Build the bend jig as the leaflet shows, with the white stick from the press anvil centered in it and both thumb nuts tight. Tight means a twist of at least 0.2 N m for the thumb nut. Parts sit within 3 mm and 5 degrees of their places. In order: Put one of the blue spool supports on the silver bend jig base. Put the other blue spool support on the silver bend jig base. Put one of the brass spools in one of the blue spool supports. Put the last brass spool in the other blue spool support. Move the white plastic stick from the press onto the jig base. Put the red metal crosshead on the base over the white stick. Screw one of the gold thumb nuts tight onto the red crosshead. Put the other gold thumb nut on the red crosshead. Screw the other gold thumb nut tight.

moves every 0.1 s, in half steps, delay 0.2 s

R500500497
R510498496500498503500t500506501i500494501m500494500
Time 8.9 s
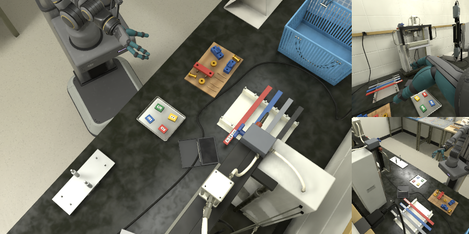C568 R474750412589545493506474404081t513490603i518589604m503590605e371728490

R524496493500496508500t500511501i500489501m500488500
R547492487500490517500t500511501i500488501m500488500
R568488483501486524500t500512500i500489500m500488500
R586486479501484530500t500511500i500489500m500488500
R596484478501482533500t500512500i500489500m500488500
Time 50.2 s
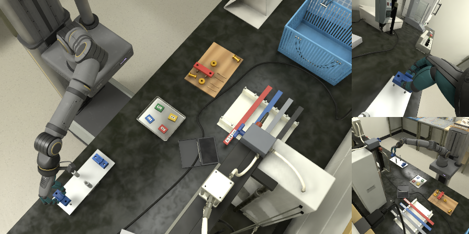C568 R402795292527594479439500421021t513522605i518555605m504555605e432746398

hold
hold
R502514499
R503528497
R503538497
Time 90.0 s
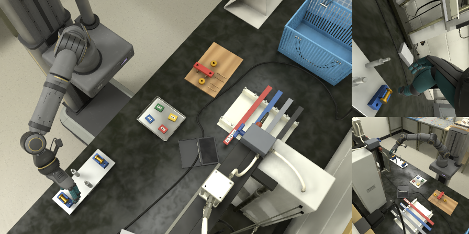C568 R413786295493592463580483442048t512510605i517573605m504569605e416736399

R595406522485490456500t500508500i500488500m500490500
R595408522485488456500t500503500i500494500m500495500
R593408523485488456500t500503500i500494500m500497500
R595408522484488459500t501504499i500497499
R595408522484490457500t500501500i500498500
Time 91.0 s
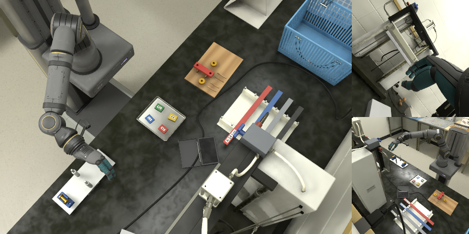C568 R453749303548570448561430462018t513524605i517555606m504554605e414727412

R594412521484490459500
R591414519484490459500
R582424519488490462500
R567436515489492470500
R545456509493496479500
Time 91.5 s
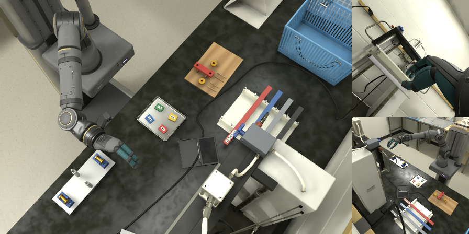C568 R472730307569548445540412474018t513524604i517555606m504554605e416726414

R527474506
hold
hold
R502498499499500498500
hold
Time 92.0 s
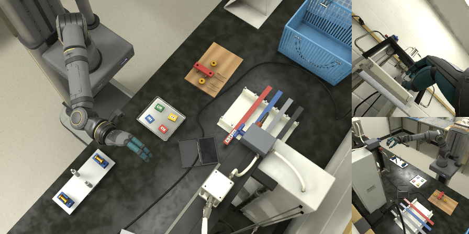C568 R480723308575538446531407478018t513524604i517555606m504554605e418727413

hold
hold
B503502500
B513509501
B526518501
B536525502
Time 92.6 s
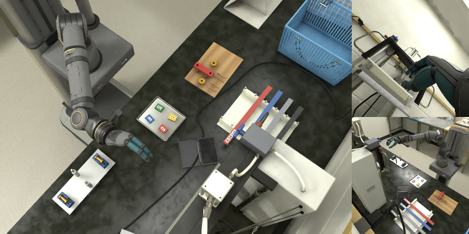C568 R480723308575537445530407478018t513524604i517555606m504554605e419727413

B543530502
B545531502
B541529502
B532523501
B521514501
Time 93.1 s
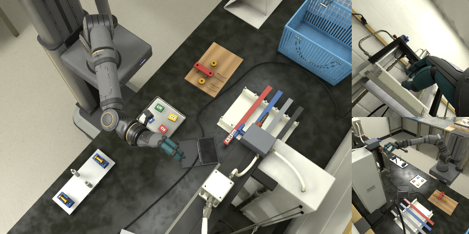C568 R501723307576537446530407479018t513524604i517555606m504554605e442727412

hold
hold
hold
hold
hold
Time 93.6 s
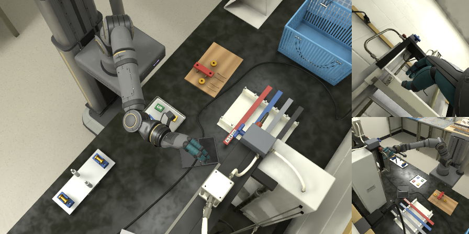C568 R517723307576537446530407479018t513524604i517555606m504554605e454727411

hold
hold
R521502504495502493500
R542506508491504489500
R561510511489506483500
R571514514485506480500
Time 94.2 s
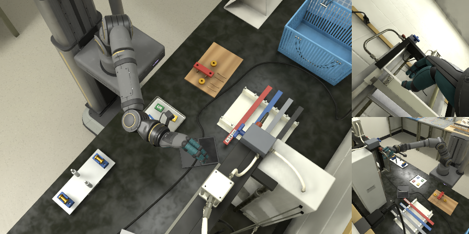C568 R517723307576536446530407479018t513524604i517555606m504554605e454727411

R570514512485506480500
R564512512488506481500
R542508508490506487500
R524504505
hold
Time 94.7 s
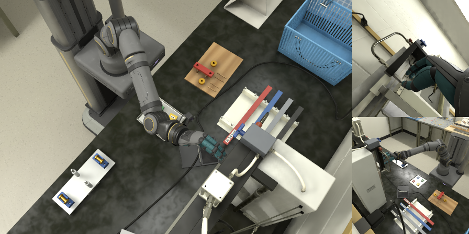C568 R530725309577522440517402487018t513524604i517555606m504554605e459730410

hold
hold
hold
R508498492
R517498484
R524500479502500499500
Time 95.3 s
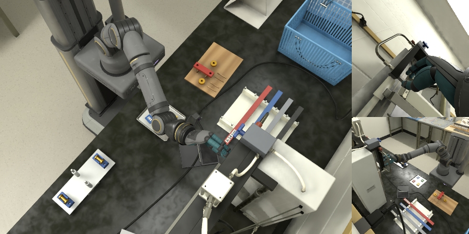C568 R533725310577517439514402490018t513524604i517555606m504554605e461731410

R526500478
R518500486
hold
R503500497
Rt500502500i500496500m500497500
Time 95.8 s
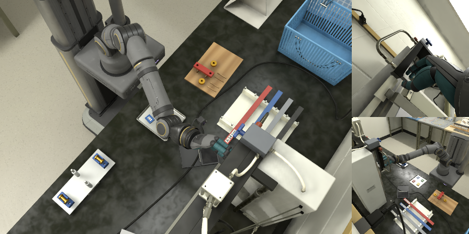C568 R537725307577518439514402489018t513524604i517555606m504554605e463734407

Rt500504500i500494500m500495500
Rt500504500i500494500m500495500
Rt500504500i500494500m500495500
Rt500504500i500494500m500495500
Rt500504500i500493499m500495500
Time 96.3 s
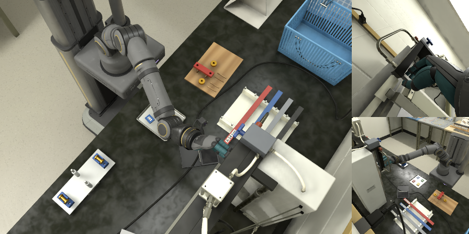C568 R537725306577518439514402489010t513527604i517550606m504550605e464734406

Rt500501500i500496499m500495500
Rt500503499i500496498m500499499
Rt500505498
hold
hold
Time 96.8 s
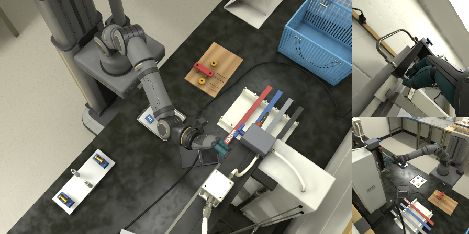C568 R537725306577517439513402489004t513529605i518545606m504545606e464734406

hold
R499496498
R499494498500498500500
R494494502500496500500
R489496505500494500500
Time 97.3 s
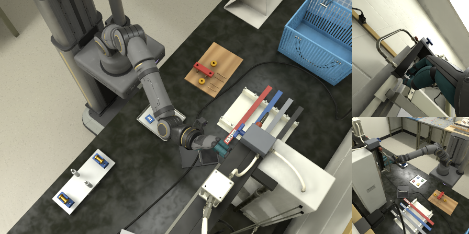C568 R537725306577518439514402489004t513530604i518545605m504546605e464734406

R486496508500494500500
R486498508500494500500
R489500505500494500500
hold
hold
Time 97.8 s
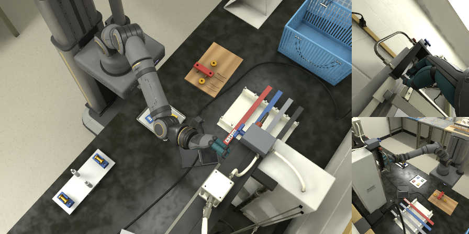C568 R535724307579518442514402489003t513530604i518545605m504546605e462733407

hold
hold
R496500502
R494498502500498500500
R493498503
R493498503500496500500
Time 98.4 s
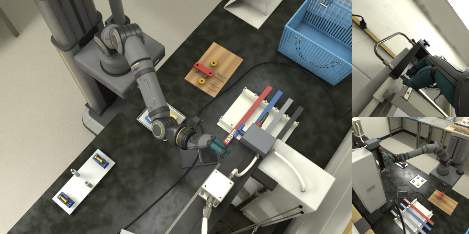C568 R534724308580517443514402490003t513530604i518545605m504546605e462733406

R494500502
R496500502t501503499i500497499
Rt500501500i500499500
Rt500499500i500501500m500501500
Rt500499500i500501500m500502500
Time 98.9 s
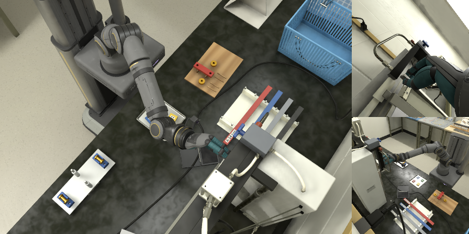C568 R533724308581517444514402490004t513530604i518545605m504546605e461733407

Rt500498500i500502500m500503500
Rt500498500i500503500m500503500
Rt500495500i500507500m500506500
Ri500507500
Rm500504500
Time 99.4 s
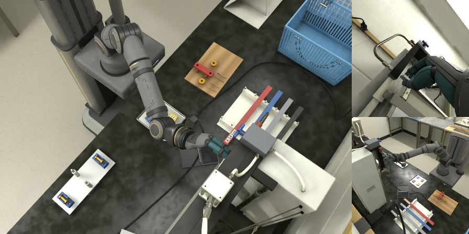C568 R533724308581517444514402490009t513527604i518548606m504549605e461733407

Ri500502500
Rt500501500
R500504500
R500506500
R500506500
R498504496
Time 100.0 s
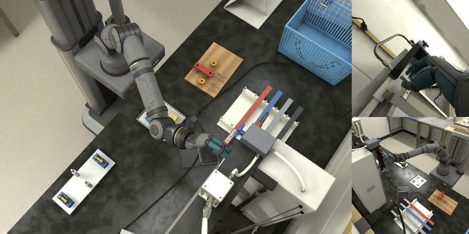C568 R533724308581517444514402490018t513524604i518554606m504554605e461733407

R488502481500498500500
R476500464
R465500447
R459500439
R456500436
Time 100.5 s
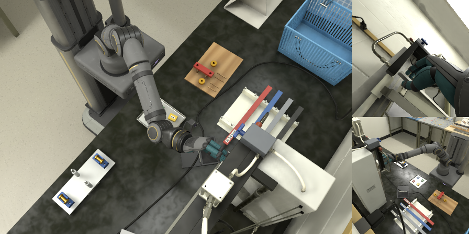C568 R531725305582517445514402490017t513524604i518554606m504554605e461734405

R456500436
R457500440
R462500446
R474498463
R485496480
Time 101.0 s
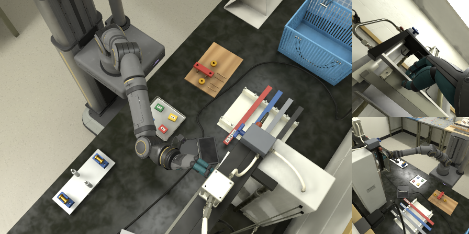C568 R523725294582518445515402490017t513524604i518554606m504554605e460741396

R494496492
hold
hold
hold
hold
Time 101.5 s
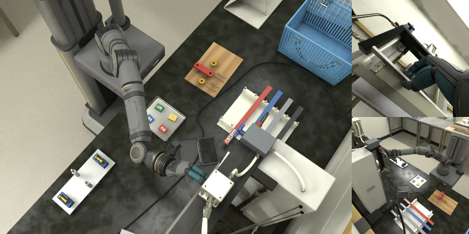C568 R520725290582517445514402490017t513524604i518554606m504554605e459745392

Rt500505500i500494500m500495500
hold
R500500500i500494500m500495500
Rt500505500i500493500m500495500
Rt500505500i500493500m500495500
Rt500506500m500495500
Rt500502499
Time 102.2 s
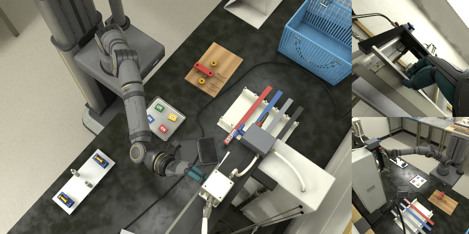C568 R520725290582518445514402490008t513528605i518547606m504548605e459745392

Rt501509497i499494498m500499499
Rt501515494i499490496m500498498
Rt502519492i498488495m500496497
R500498500t502518493
R497492503
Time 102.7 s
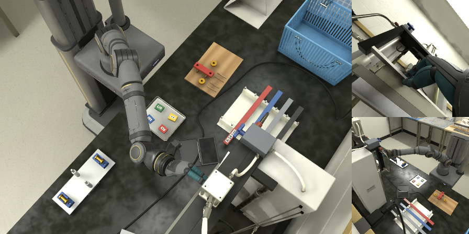C568 R520725290582517445514402490002t513529605i518543606m504545605e459745392

R492486506501500502500
R485484511502502506500
R479484517506506508500
R475486523510510513500
R471486525511512515500
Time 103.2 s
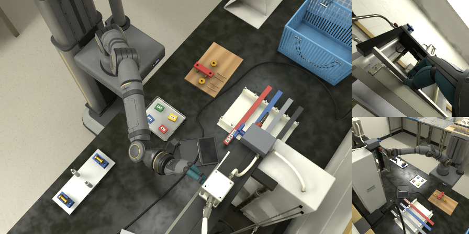C568 R519723291581518445515402490001t512530604i515544606m503544604e458744393

R473488524511510515500
R477492518510508513500i502486494m500497499
hold
hold
R498498501
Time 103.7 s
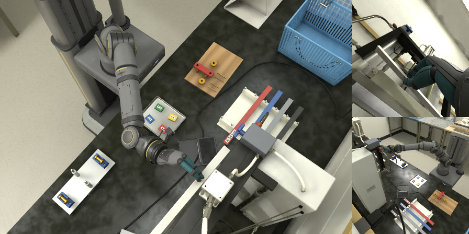C568 R514721295576529441523404482001t512531604i515544606m503544604e456734401

hold
hold
R482500514
R459502530
R429508547
